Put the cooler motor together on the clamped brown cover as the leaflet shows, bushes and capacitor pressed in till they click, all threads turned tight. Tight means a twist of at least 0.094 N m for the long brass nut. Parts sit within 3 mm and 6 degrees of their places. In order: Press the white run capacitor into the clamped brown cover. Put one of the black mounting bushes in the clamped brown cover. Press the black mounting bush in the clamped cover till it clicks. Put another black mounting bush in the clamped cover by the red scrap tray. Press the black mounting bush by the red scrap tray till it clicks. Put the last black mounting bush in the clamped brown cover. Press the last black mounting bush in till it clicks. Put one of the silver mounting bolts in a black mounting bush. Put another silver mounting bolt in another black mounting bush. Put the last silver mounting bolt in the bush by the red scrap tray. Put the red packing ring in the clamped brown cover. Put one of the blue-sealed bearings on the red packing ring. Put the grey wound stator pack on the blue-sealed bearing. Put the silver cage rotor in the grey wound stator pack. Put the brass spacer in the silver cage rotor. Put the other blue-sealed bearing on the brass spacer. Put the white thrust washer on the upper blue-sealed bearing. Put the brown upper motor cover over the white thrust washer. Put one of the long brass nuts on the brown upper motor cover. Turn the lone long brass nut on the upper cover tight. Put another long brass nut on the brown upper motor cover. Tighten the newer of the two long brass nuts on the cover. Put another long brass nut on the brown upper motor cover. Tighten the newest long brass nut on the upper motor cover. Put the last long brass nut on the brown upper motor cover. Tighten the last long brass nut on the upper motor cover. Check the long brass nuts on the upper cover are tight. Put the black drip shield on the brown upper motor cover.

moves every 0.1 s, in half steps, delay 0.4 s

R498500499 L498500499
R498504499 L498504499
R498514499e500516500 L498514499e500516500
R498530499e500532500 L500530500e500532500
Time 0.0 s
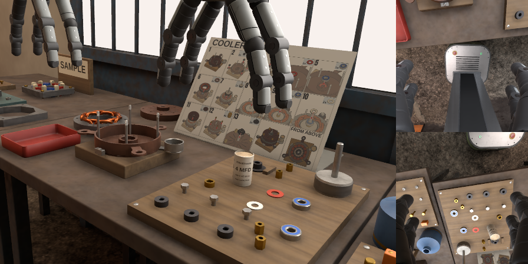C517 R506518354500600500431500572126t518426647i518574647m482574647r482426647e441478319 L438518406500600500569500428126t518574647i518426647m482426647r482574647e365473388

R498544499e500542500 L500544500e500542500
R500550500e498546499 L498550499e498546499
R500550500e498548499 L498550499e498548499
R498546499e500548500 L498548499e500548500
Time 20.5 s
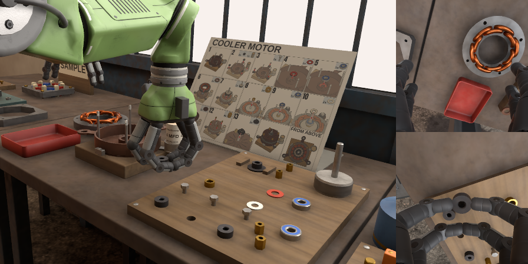C517 R488564404501600499583500556018t519483631i518517630m482506630r482494630e450498336 L417545505500600500595500470126t518574647i518426647m482426647r482574647e389491433

R494496506
R501498498
hold
hold
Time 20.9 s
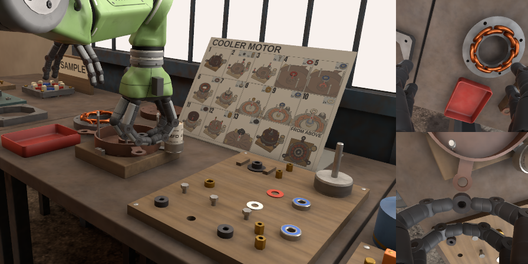C517 R477560422501600499583500555018t519483631i518517630m482506630r482494630e451494349 L417545505500600500595500470126t518574647i518426647m482426647r482574647e389491433

hold
R499516502
R496530505499500502500
R496530505
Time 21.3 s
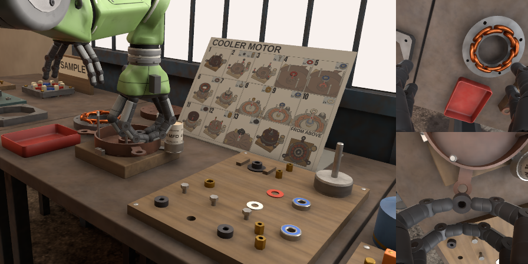C517 R476560423500600500583500555018t519483631i518517630m482506630r482494630e451494350 L417545505500600500595500470126t518574647i518426647m482426647r482574647e389491433

R499522502
R501518498
R499512497
R499508497
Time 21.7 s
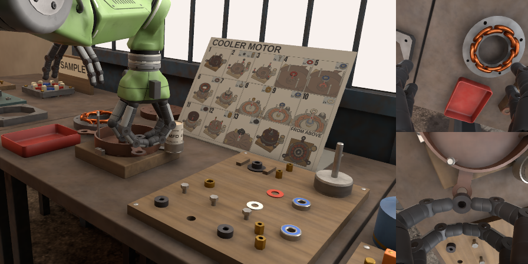C517 R476564424499600499583501556018t519483631i518517630m482506630r482494630e452495351 L417545505500600500595500470126t518574647i518426647m482426647r482574647e389491433

hold
R501498498
hold
Rt500505498i500493497m500494497r500506497
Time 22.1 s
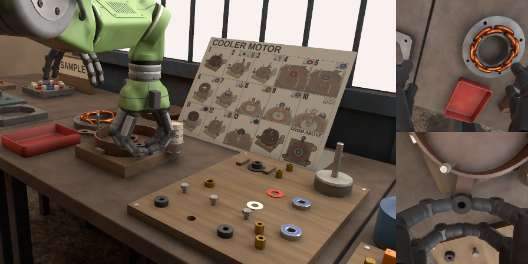C517 R476567424499600499583501555018t519483631i518517630m482506630r482494630e452496352 L417545505500600500595500470126t518574647i518426647m482426647r482574647e389491433

Rt500502499i500497499m500498499r500502499
Rt500499500i500501500m500501500r500499500
R501496498t500499500i500501500
Rt500498500i500502500m500502500r500498500
